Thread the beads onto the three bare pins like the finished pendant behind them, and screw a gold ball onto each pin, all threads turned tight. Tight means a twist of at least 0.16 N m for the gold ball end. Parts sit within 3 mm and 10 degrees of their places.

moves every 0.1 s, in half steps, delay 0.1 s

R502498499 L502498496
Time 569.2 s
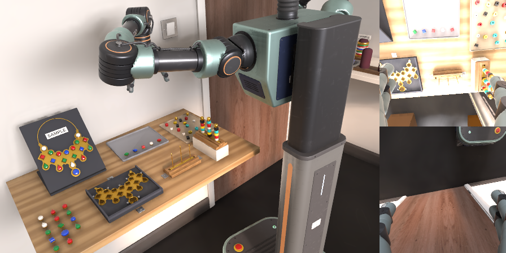C529 R609627629500600500413500450126t500425646i512574647m488574647e659518592 L455602523500600500587500549126t500575645i512426647m488426647e451556445

R500498497
R496502495499500506500
R485504491497502512500
R475506487495504519500
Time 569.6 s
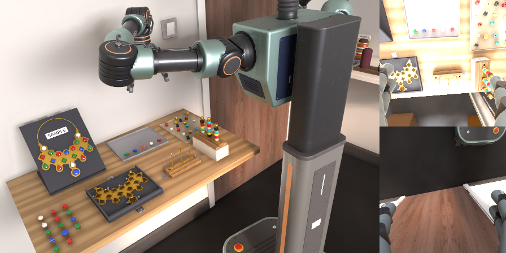C529 R608627629498600499413497451126t500425646i512574647m488574647e659518592 L455602523500600500587500549126t500575645i512426647m488426647e451556445

R464508483494504525500
R453510478492506532500
R442506477491508540500
R434500480492512545500
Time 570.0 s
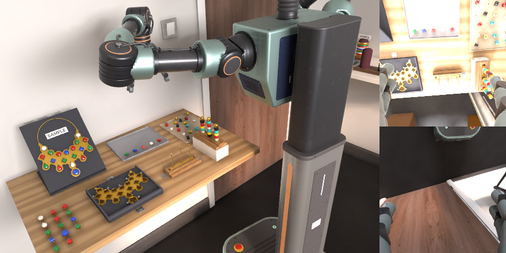C529 R597629624474596494414474456126t500425646i512574647m488574647e665524593 L455601523500600500587500549126t500575645i512426647m488426647e450557445

R428492485491516550500
R427484494493522553500
R428476502495528555500
R436470512494534558500
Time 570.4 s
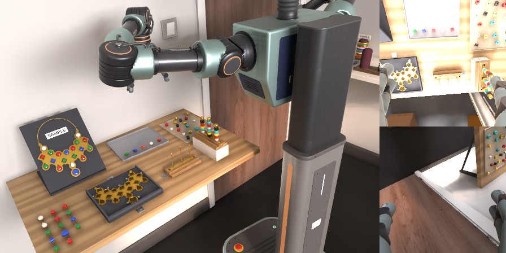C529 R582627623444582495423445468126t500425646i512574647m488574647e670531594 L455601523500600500587500549126t500575645i512426647m488426647e450557445

R447466526496540556500
R461466538495546552500
R477470548494552548500
R497482555492558542500 L500500497e502492499
